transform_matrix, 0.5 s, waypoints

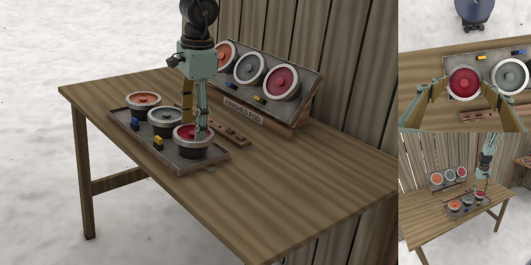R 785 -229 110, 0 0 -100, 27 96 0, 107. Base. Camera 106 -1147 679, 54 70 -46, 81 -59 5
matrix: -0.962 0.272 0.003 0.785 0.272 0.962 0.000 -0.229 -0.003 0.000 -1.000 0.110; gripper: 0.107
base: 0.000 0.000 0.000

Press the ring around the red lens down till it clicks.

matrix: -0.962 0.272 0.002 0.784 0.272 0.962 -0.003 -0.229 -0.002 -0.002 -1.000 0.152
